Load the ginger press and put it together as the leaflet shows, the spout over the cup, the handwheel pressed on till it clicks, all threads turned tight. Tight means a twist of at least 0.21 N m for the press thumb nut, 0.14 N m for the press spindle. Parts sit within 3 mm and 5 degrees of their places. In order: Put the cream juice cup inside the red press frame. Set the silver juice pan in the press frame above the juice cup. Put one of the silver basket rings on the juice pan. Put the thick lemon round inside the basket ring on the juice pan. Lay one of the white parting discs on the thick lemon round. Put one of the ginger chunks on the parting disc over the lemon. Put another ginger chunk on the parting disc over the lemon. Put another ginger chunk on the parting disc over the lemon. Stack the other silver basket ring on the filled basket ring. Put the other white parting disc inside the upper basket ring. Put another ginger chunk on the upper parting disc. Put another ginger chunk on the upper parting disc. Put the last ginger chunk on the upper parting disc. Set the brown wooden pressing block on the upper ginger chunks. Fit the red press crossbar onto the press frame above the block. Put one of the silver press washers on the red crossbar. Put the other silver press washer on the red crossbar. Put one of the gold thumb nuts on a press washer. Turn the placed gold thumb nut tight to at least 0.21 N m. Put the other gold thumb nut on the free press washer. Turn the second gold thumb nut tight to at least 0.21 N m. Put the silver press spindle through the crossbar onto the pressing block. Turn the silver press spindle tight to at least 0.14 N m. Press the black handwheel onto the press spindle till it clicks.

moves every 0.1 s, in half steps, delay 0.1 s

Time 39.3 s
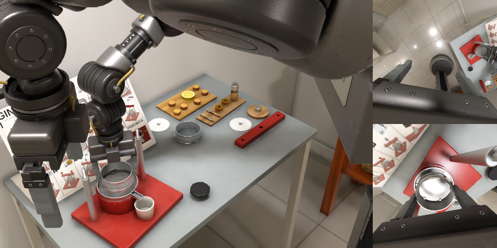C537 R448698456500600500598500522085e487596489 L457598349500600500502500600110e508516315

hold
hold
hold
hold
R500500500
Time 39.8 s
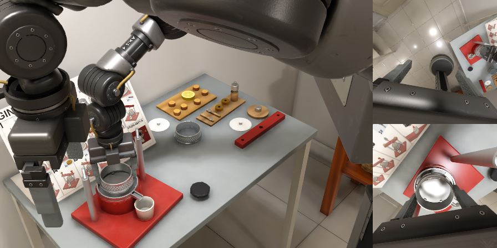C537 R448699456500600500597500522085e488597488 L458598349500600500502500600110e508516315

R500504502
R500508502
R500510502
R500510500
R502510500
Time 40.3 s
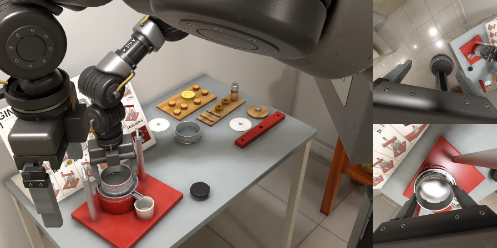C537 R448701456500600500597500522085e488598488 L458598349500600500502500600110e508516315

R502510498
R500508500
R500506500
hold
R500502498500500500513
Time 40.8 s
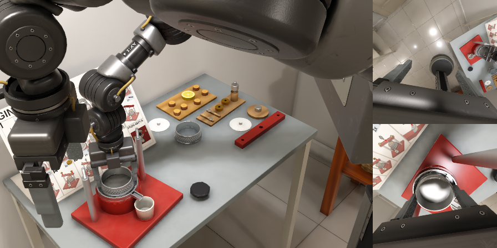C537 R448703456500600500597500522085e488599487 L458598349500600500502500600110e508516315

hold
hold
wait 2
R500498502
hold
hold
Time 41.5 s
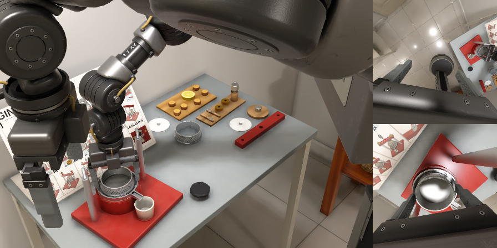C537 R448703456500600500597500522098e488600486 L458598349500600500502500600110e508516315

hold
R502480500
R502456500498502500500
R505428509498512500500e487448542
R513414520500526500500
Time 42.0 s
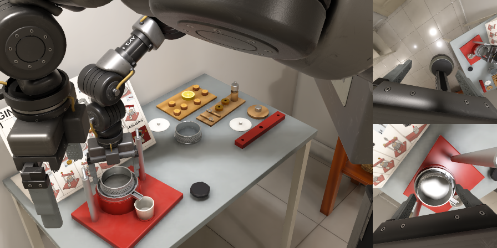C537 R448698456500600500598500521098e488597489 L457598349500600500502500600110e508516315

R525414545500536500500
R541428570500540498464
R551454592500542498500
R558474603500542498500
R561490606500542498500e545492617
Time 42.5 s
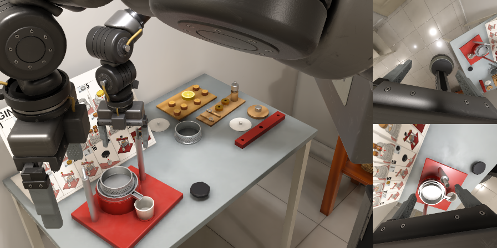C537 R456681470499600500600501490089e489586511 L458598349500600500502500600110e508516314

R561496606498542498500e550496610
R561498604500542500500e557498605
R560498603500542500500e562496600
R561498604500542500500
R561498606500542498500
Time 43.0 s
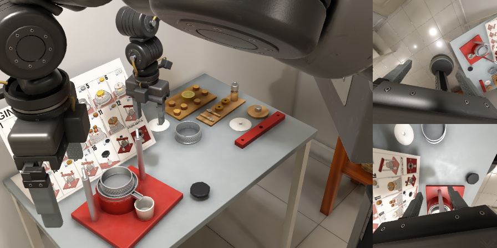C537 R471680496499600500590501456062e502585538 L458598349500600500502500600110e508516314

R561496604500542498500
R561498604500542498500
R560498603500542500500
R559498605500542500500
R557496605500542500500
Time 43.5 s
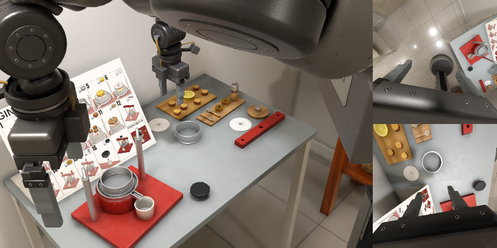C537 R486679522500600500568500427062e522583558 L458598349500600500502500600110e508516315

R555498607500542500500e588480554
R546498609500542500500
R537500614500542500500
R525502616500542500500
R514504620500542500500
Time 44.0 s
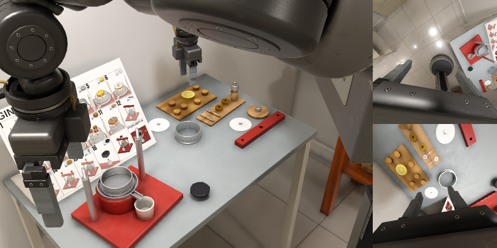C537 R497679549500600500538500408062e543580571 L458598349500600500502500600110e508516314

R502508618500542500500
R494516617500542500500
R487534609500542500500
R488556597502542500500
R492582574502542500500
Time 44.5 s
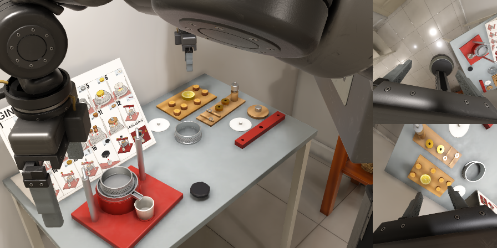C537 R497684577500600499503499400062e549580573 L458598349500600500502500600110e508516314

R494600548502540500500e452556472
R496604522502536500500
R497594508502532500500
R500572498500520500500
R501548496
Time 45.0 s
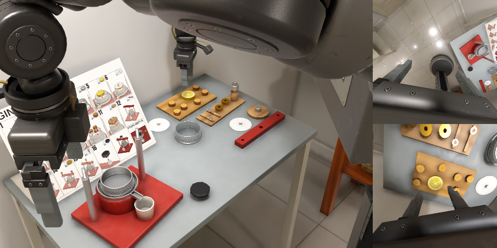C537 R496706586500600500472500404062e539594566 L457598349500600500502500600110e508516315

R500524498
hold
hold
R500500498
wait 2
R500512500
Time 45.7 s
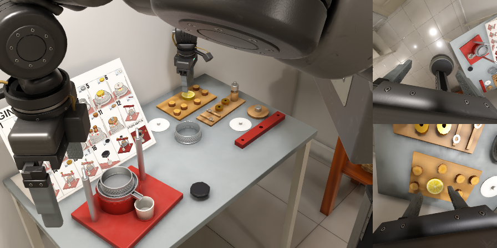C537 R496711585500600500471500404062e537599564 L458598349500600500502500600110e508516315

R500526500
R500540498
R500542500
R500538498
R500526500502500500500
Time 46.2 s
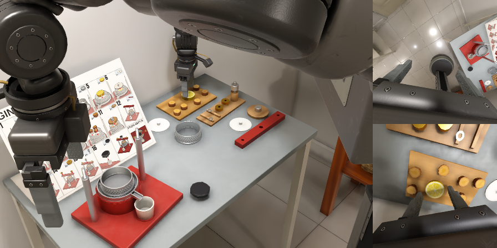C537 R496717585500600499471499404062e534605560 L458598349500600500502500600110e508516315

R500514500
hold
hold
hold
R500500500500500500482
hold
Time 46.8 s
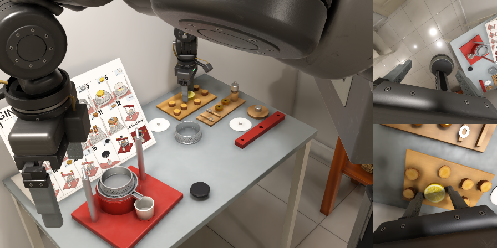C537 R496721585500600500471500404062e533608557 L458598349500600500502500600110e508516315

hold
hold
hold
hold
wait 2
R500480500
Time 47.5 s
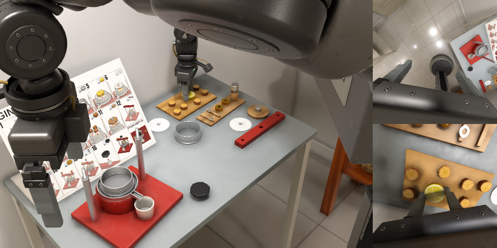C537 R496721585500600500471500404047e533608557 L458598349500600500502500600110e508516315

R500456500
R500428500
R500408500
R500392498e535416545
R495388491
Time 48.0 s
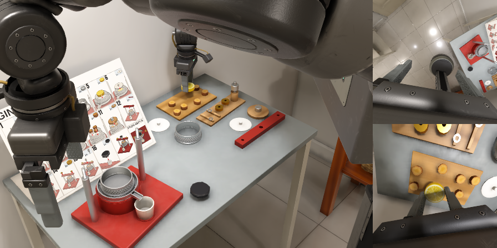C537 R496709585500600501471500404047e538598565 L457598349500600500502500600110e508516315

R486392473
R475402453498498500500
R462426435498486500500
R455450421500474498500
R450474412500464498500
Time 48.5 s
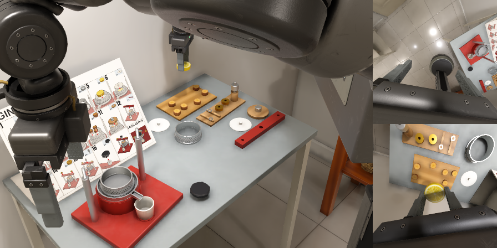C537 R492684578499600500474500403047e544583571 L458598349500600500502500600110e508516314

R446488410500460500500
R448496410498458500500e444500472
R449496408498458500500e437498467
R451496408500460500500
R449496408500460500500
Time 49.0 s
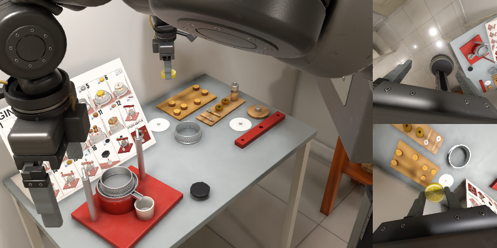C537 R479681556500600500507500400047e532582565 L457598349500600500502500600110e508516314

R449498408500460500500
R446498410500460500500
R448498410500458500500
R448496410500458500500
R449496408500458500500
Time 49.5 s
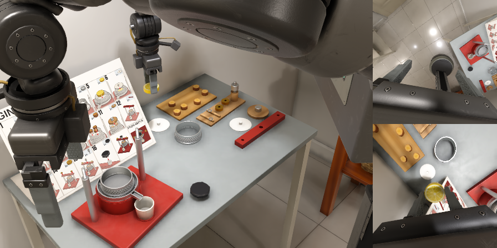C537 R466680534500600500540500408047e517584554 L458598349500600500502500600110e508516314

R449496408500460500500e436496432
R449496408500460500500
R451498408500460500500
R453498407500460500500
R459500406500460500500
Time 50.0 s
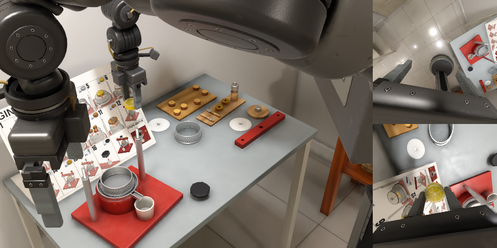C537 R454679512500600500569500428047e501583537 L458598349500600500502500600110e508516315

R466498401500458502500
R474500400500458502500
R483502398500458502500
R493504397500460500500e470496424
R501506397500460500500
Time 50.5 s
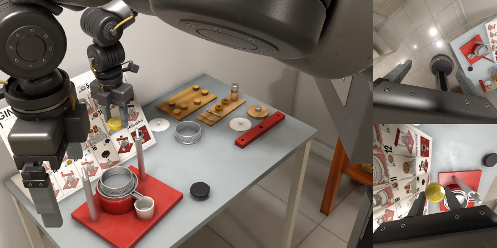C537 R446680488500600500590500456047e491584518 L458598349500600500502500600110e508516315

R508508396500460500500
R511520398500458500500
R512534405500458500500
R508550426500462500500
R507562448500468500500
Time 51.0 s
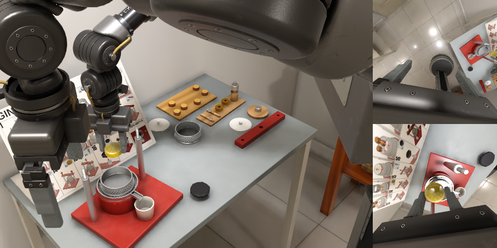C537 R447684463500600500599500490047e486586500 L458598349500600500502500600110e508516315

R504556474500480502500
R502542490
R500522498
hold
hold
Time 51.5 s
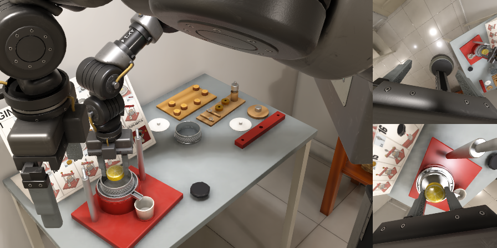C537 R448695456500600500600500505047e487594490 L457598349500600500502500600110e508516315

hold
hold
R500504500
R500508502500500498500
R500512500
R500510500
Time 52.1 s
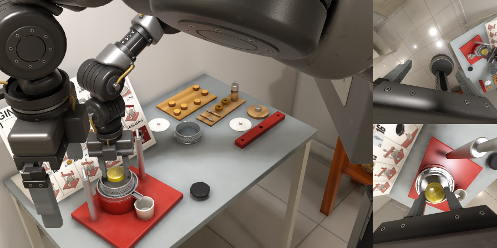C537 R448696456500600500600500505047e487594490 L458598349500600500502500600110e508516315

R500512498
R500512500
R500512500
R500510500
R500510500
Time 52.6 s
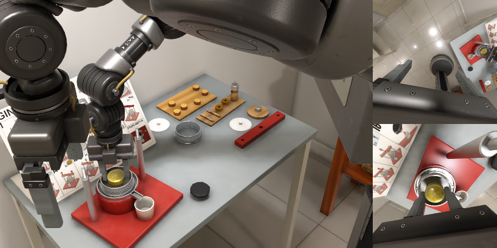C537 R448699456500600500600500505047e488597488 L458598349500600500502500600110e508516315

R502510500
R502510500
R500512500
R500512500
R500512500
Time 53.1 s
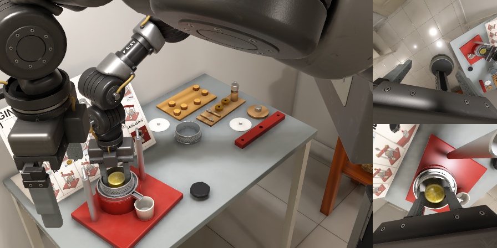C537 R448702456500600500600500505047e488598487 L458598349500600500502500600110e508516315

R500512500
R500512500
R500510500
R500510500
hold
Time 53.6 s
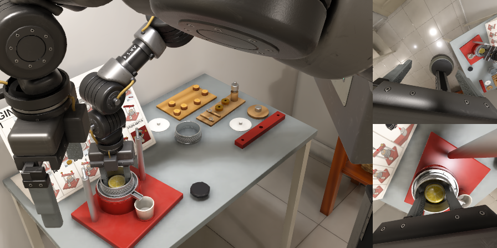C537 R448705456500600500600500505047e489601485 L458598349500600500502500600110e508516315

R502502502500500500506
hold
R500500500
hold
hold
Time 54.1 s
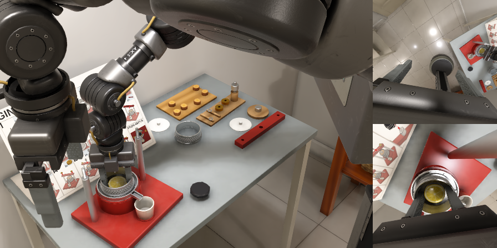C537 R448706456500600500600500505053e489601485 L458598349500600500502500600110e508516315

hold
R502480500
R502456502
R502426502e483440538
R508406501
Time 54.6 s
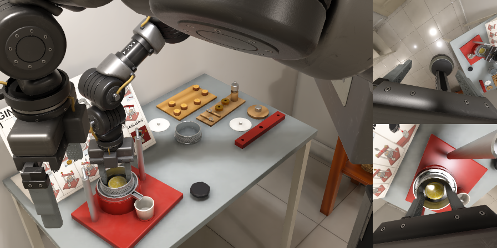C537 R448700456500600500600500505053e488599487 L457598349500600500502500600110e508516315

R527396509
R549398512500500500481
R576420521500504500500
R597444527500508498500
R612470535500512498500e520484583
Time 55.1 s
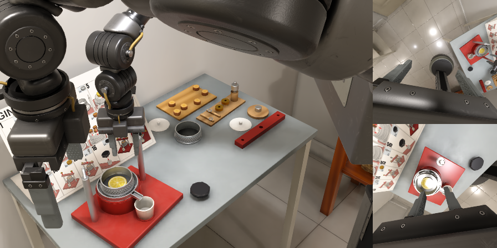C537 R459678459499600500600501503038e486583503 L458598349500600500502500600110e508516315

R613484541500512498500e525496579
R611494553498512498500e531500582
R607498565498512498500
R598500578500512498500
R591502586500512498500
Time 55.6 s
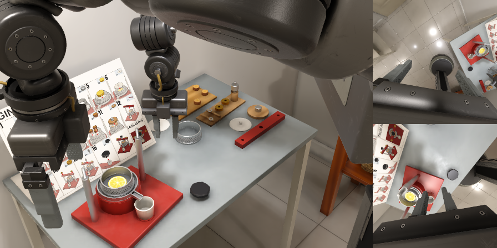C537 R485675471499600500600501493034e493581523 L458598349500600500502500600110e508516314

R582504593500514498500
R577504596500514498500
R575504598500512498500
R573502598500512500500e586492594
R573504598500512500500
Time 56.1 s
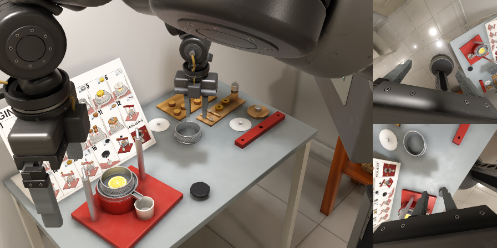C537 R504675494500600500598500483034e509582547 L457598349500600500502500600110e508516314

R573502598500512500500
R574504600500512498500
R574504600500512498500
R573504598500512500500
R573504598500512500500
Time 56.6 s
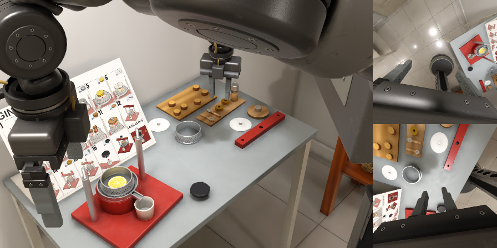C537 R522676518500600500596500473034e536580568 L458598349500600500502500600110e508516314

R571512597500512500500
R567526593500512500500
R560554579500512500500
R548580563500512500500
R527602541502512500500
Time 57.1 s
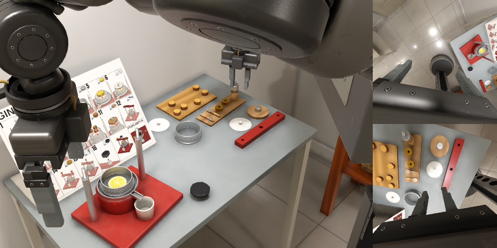C537 R539684540500600499593500463034e568576578 L458598349500600500502500600110e508516314

R512612522502512500500
R503606507500510500500
R502592500500508500500
R502570498500506502500
R502546498
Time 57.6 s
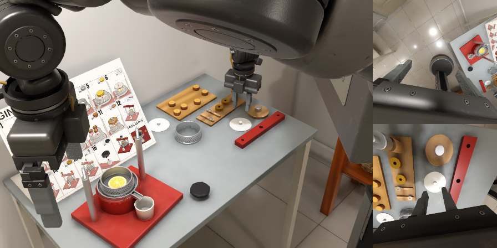C537 R541709544501600500589499455034e560586575 L457599349500600500502500600110e508516314

R500522500
hold
hold
hold
hold
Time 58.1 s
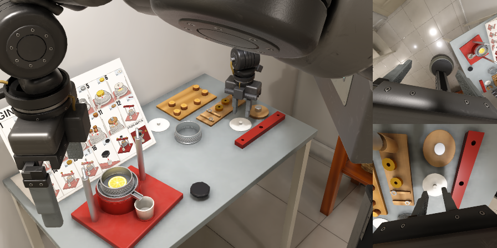C537 R541713544500600500589500454034e558590574 L458598349500600500502500600110e508516314

R500512500
R500526500
R500538498
R500542500
R500538500
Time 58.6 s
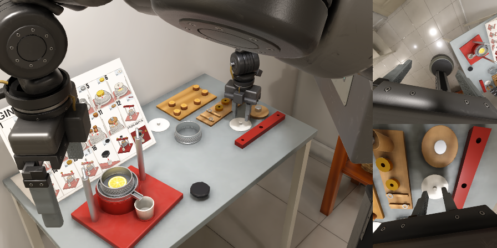C537 R541719544500600500589500454034e556593573 L458598349500600500502500600110e508516314

R500528500
R500514500
hold
hold
R500500498500500500473
hold
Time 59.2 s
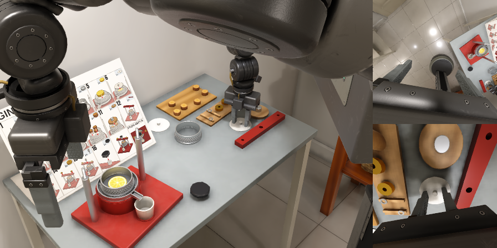C537 R541724544500600500589500454034e553597571 L458598349500600500502500600110e508516314

R500500500
hold
hold
hold
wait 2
R500480500
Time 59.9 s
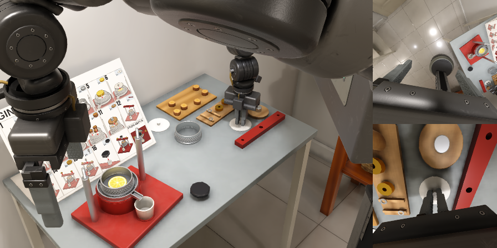C537 R541724544500600500589500454011e553597571 L458598349500600500502500600110e508516314

R498460498e508470512
R496434489500496500500
R490420476500492500500
R479420456500490498500
R467430432500490498500
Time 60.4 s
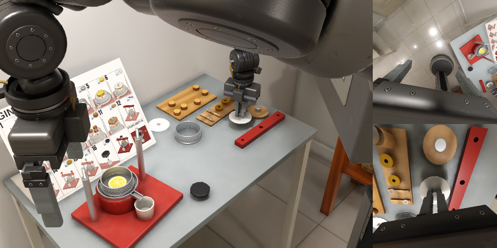C537 R540712542499600500590500457011e557590574 L458598349500600500502500600110e508516315

R456450413500488500500
R450468402500488500500
R446480398500488500500e395528452
R447484396500488498500
R447486396500488500500
